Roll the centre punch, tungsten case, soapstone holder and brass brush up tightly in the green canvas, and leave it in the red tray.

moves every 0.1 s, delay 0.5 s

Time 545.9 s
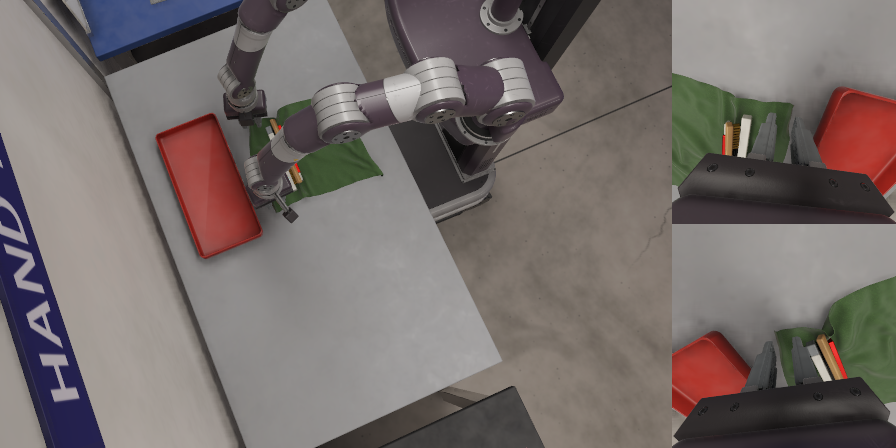C577 R442859397500600499599500510025e473743418 L456859346500600500411500455024e498747356

R501499501
hold
R501501501 L501501501
R501502500 L501503501
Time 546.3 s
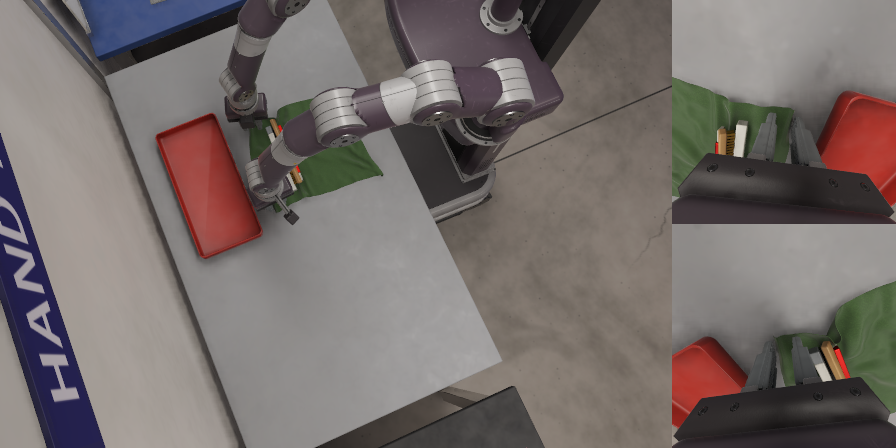C577 R442863397500600499599500510025e472746418 L456863346500600500411500455024e497750356

R501503500 L501503500
R500502500 L500502500
R501502501
L501502501
hold
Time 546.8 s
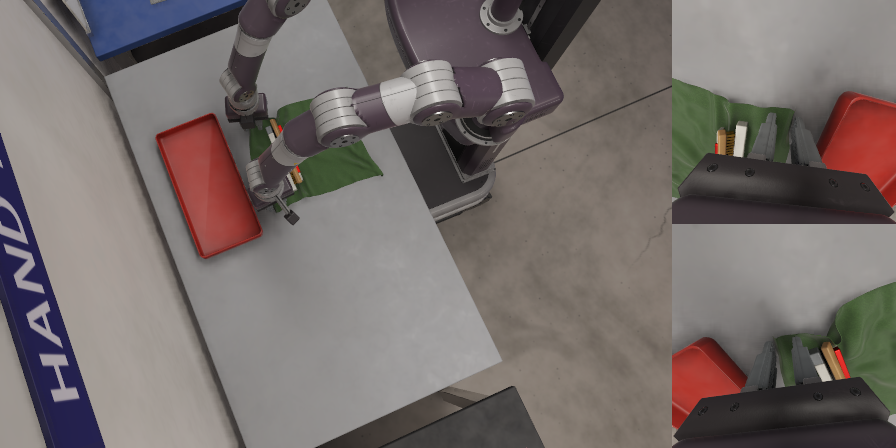C577 R442864397500600499599500510025e472746418 L456863346500600500411500455024e497750356

R500501500500499500497
hold
hold
hold
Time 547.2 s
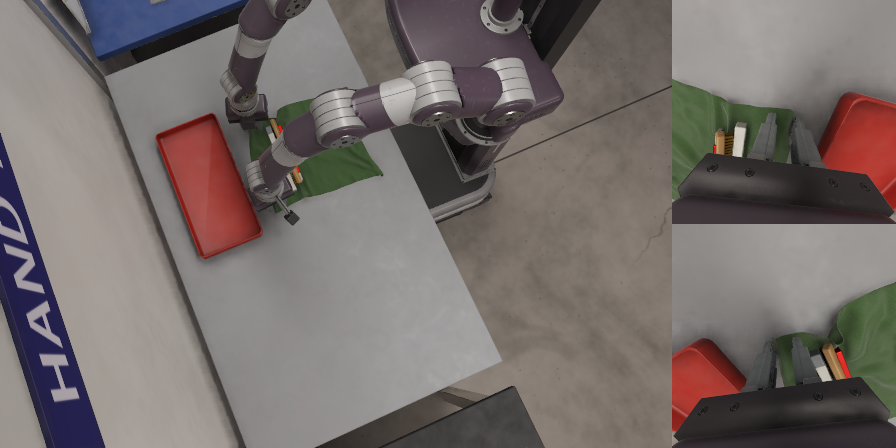C577 R442865397500600499599500510025e472747418 L456864346500600500411500455024e497751356

hold
R501501501500500501490 L501502500500500500490
R501501501500500501490 L501502500500500500490
R501501500500500500494 L501502500500500501490
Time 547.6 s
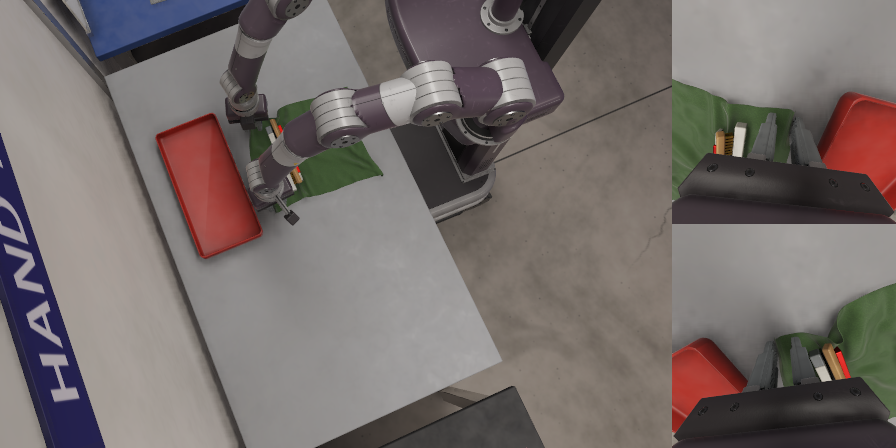C577 R442865397500600500599500511022e472748417 L456864346500600500411500455024e497751356

R501501500500500500494 L501502500500500501493
R500501501500500500495 L500502500500500500495
hold
R500501500500500500495 L501502501
R501501500
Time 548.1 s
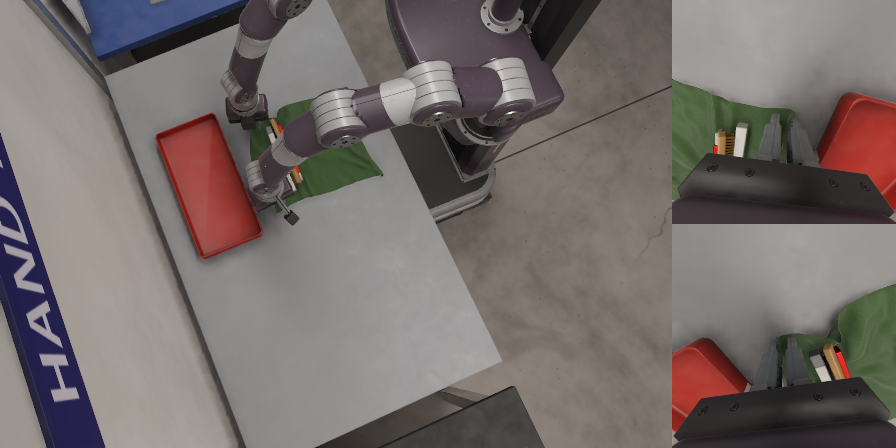C577 R442865397499600500599501511012e472747417 L456864346500600500411500455014e497751356

hold
hold
hold
hold
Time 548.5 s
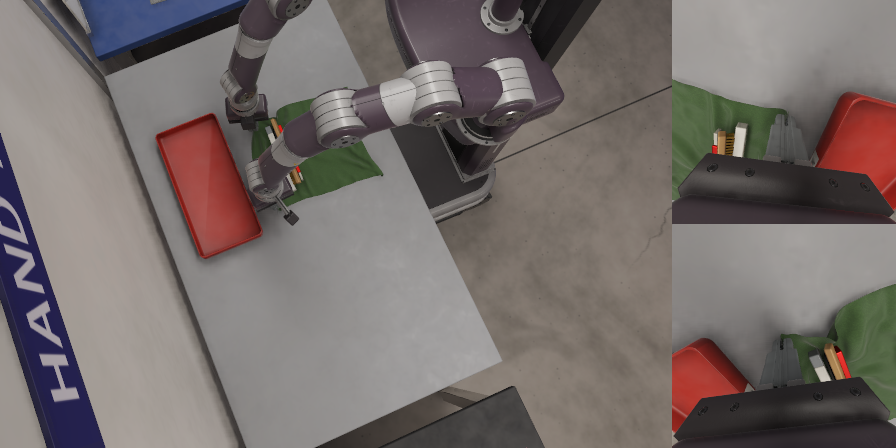C577 R442865397500600500599500511003e472748417 L456864346500600500411500455002e497751356

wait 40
R500498500499499500500 L501498500
R499496500499498500500 L501495500
R497495500500496500500 L500494500500501500500
R497495500500494500500 L500496500500502500500
R496496500500493501500 L499498500500502500500
R496498499500493501500 L499498500500502501500
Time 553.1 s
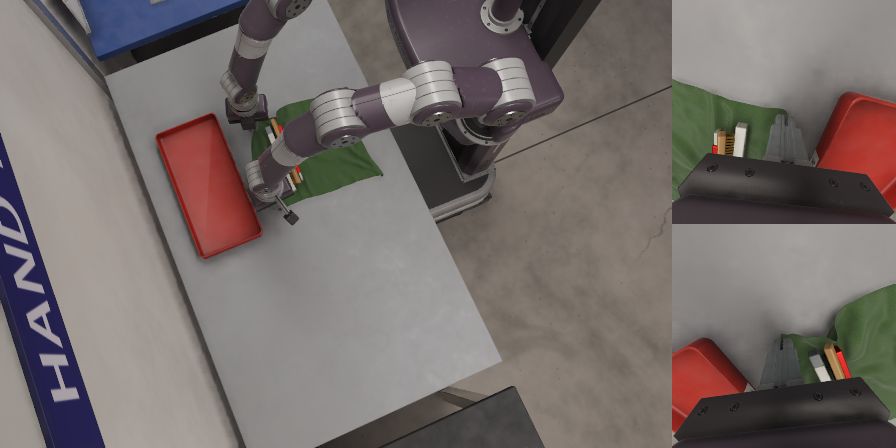C577 R442865397500600500599500511002e472748417 L456864346500600500411500455002e497751356

R495499499500493500500 L499498500500502501500
R495499499500493500500 L499499499
R495499499500494500500 L499500499500501500500
R495499499500494501500 L499499500500502500500
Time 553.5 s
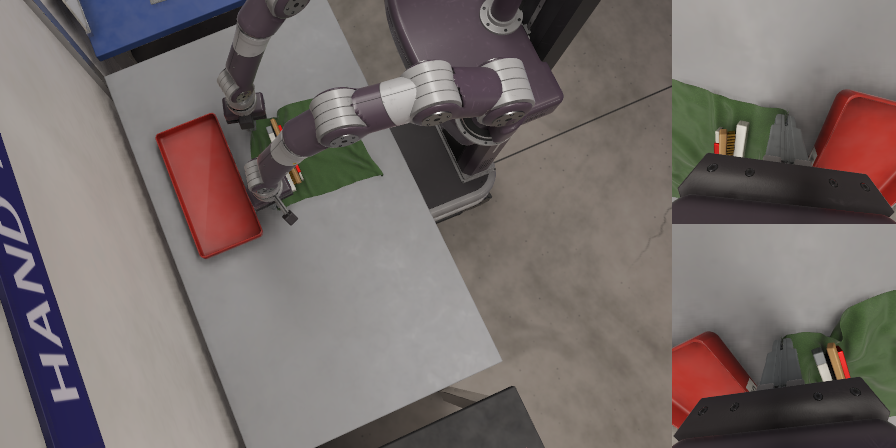C577 R441863397500600499598500518002e472747418 L456862346500600500410500456002e497750356

R496499499500494501500 L499499500
R496499499500494501500 L499499500500501500500
R496499499500494500500 L499499500500501500500
R495499499500495500500 L499499500
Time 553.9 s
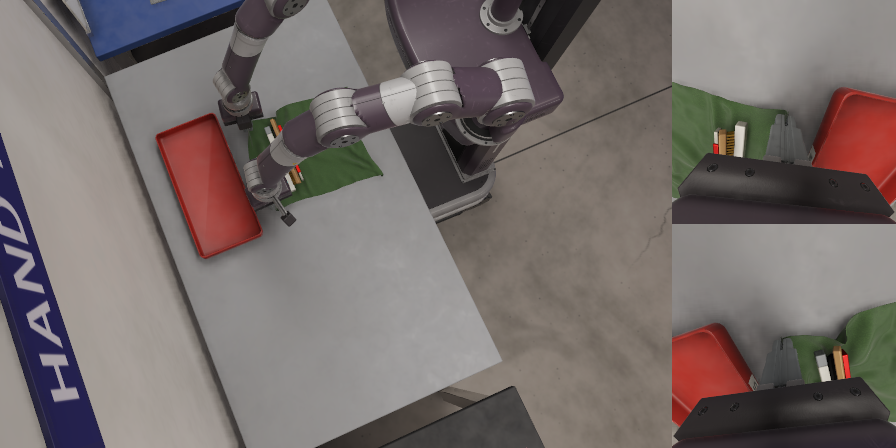C577 R439863396500600499596500526002e471747418 L455862346500600500409500458002e497750355

R497499500500497500500 L500500500500501500500
hold
R501499500
hold
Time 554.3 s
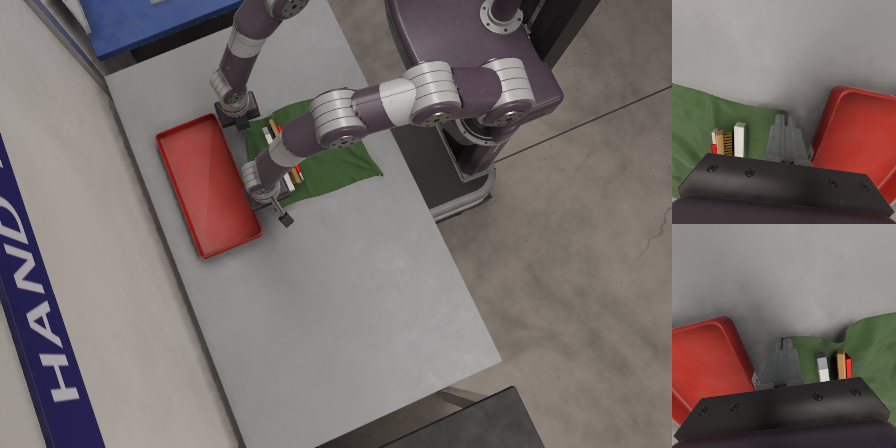C577 R436863396499600499593501536002e471748418 L454862345500600500408500460002e497751355

hold
L501499500
hold
hold
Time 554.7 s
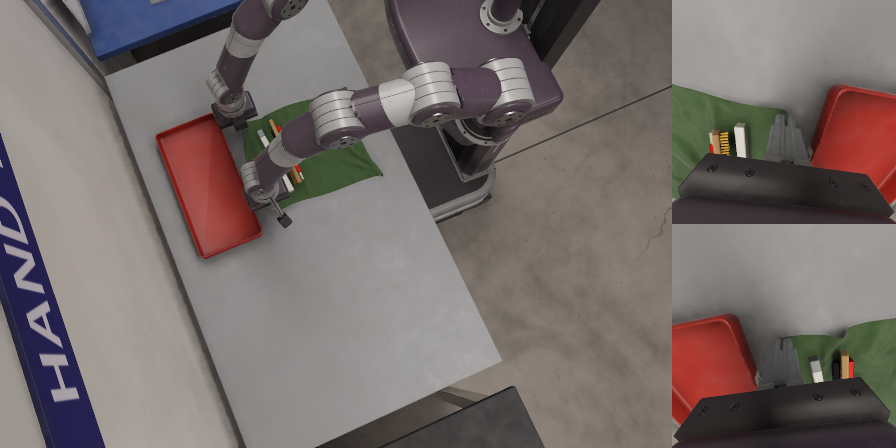C577 R435863395500600499592501539002e470749418 L454862345500600500408500461002e497751355

hold
hold
hold
hold
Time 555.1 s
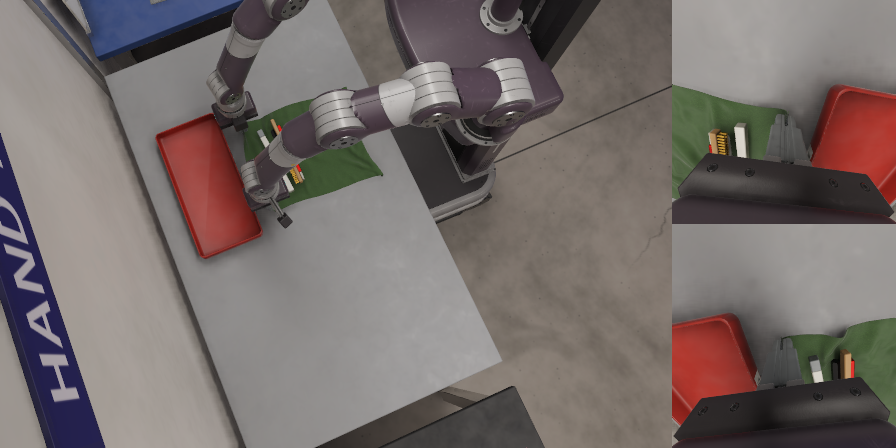C577 R435863395499600499592501539002e470749418 L454862345500600500408500461002e497751355

R501499501500500500514 L501499500500500500514
hold
hold
L501499501
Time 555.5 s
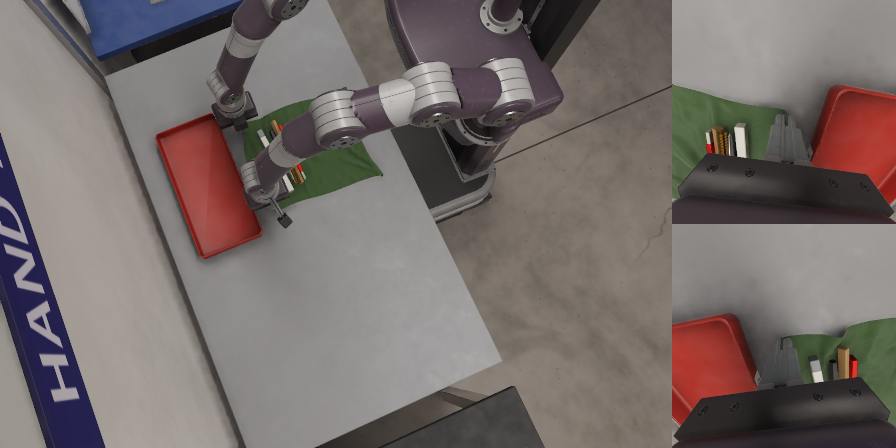C577 R435863395499600499592501539002e470749418 L454862345500600500408500461002e497751355

R501498500 L501497501
R502490500 L504487502
R504480501500500500509 L509476503500500500508
R516476503 L521472507
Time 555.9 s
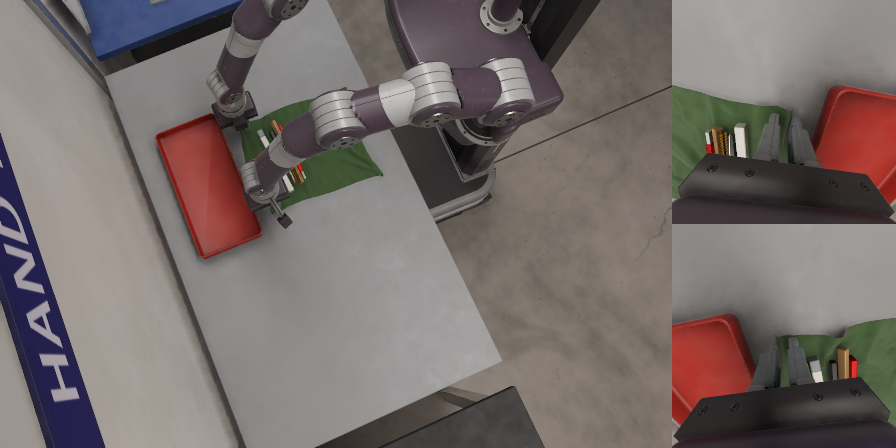C577 R435863395500600499592501539016e470749418 L454862345500600500408500461016e497751355

R530479506500500500512 L535477511
R537487507 L540488512
R535495506 L536498510
R531503504 L522502506
